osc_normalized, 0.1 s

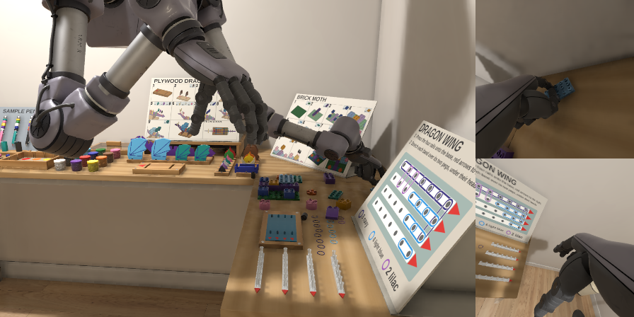R 451 -330 308, 0 0 -100, 100 0 0, 96, tips 15 -12 123, 26 105 124, 5 106 125, -16 106 122, -40 102 103. L 550 373 15, 0 1 -100, -50 -87 -1, 0, tips 33 -78 94, 27 -114 120, 5 -41 64, -11 -38 59, -27 -36 55. Base. Camera 752 -841 414, -47 85 -25, 88 48 -1

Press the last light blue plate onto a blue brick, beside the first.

[0.000, 0.000, 0.000, 0.000, 0.000, 0.000, -1.00, 0.000, 0.000, 0.000, 0.000, 0.000, 0.000, 0.000, 0.000, 0.000, 0.000, 0.000, 0.000, 0.000, 0.000, 0.000, -0.041, 0.007, -0.001, 0.000, 0.000, 0.000, 1.00, 0.000, 0.000, 0.000, 0.000, 0.000, 0.000, 0.000, 0.000, 0.000, 0.000, 0.000, 0.000, 0.000, 0.000, 0.000, 0.000, 0.000, 0.000]
